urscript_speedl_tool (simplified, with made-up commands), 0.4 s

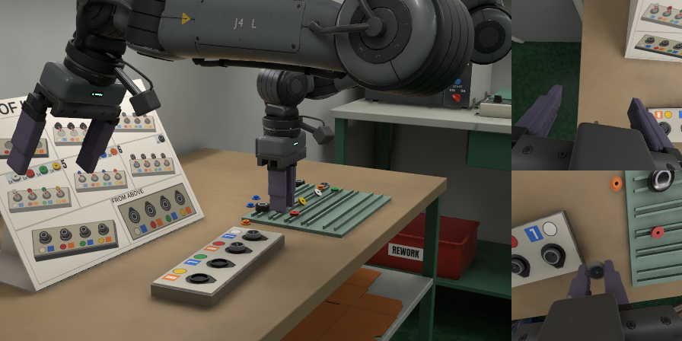R 47 358 1195, 1 100 0, 49 -1 87, 23. L -250 202 852, -43 90 11, 58 18 80, 94. Base. Camera 430, 0 24 97, 100 0 0

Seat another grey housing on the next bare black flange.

right: speedl(in_tool([0.010, -0.242, -0.002, 0.00, 0.00, 0.00]), a=5)
right: rq_move(255)
left: speedl(in_tool([0.000, 0.000, 0.000, 0.00, 0.00, 0.00]), a=5)
left: rq_move(0)
set_base([0.000, 0.000, 0.000])
